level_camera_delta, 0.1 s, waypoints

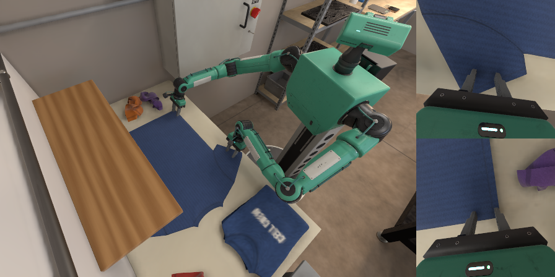R -168 980 915, -20 97 -16, -62 0 78, 41. L 185 979 605, -21 96 -16, -62 0 79, 43. Base. Camera 1776, 4 81 58, 100 -5 0

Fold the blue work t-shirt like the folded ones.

R500503500499499501499 L499503500501501500488 B500500500
